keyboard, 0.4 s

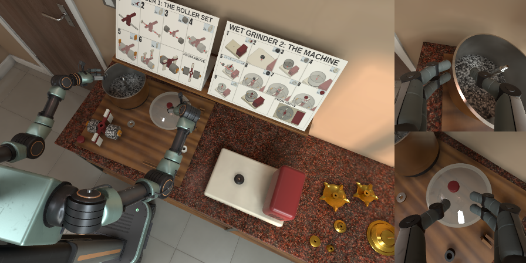R -99 1142 606, -30 78 55, 93 11 35, 32, tips 0 -25 145, 12 23 147, -12 24 147. L -506 1127 798, 49 60 63, 86 -22 -46, 31, tips 0 25 145, 12 -23 147, -12 -23 147. Base. Camera 1300, 0 92 38, 100 0 0

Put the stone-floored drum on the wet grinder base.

R> a68 r17 w58 i5 e7 j5
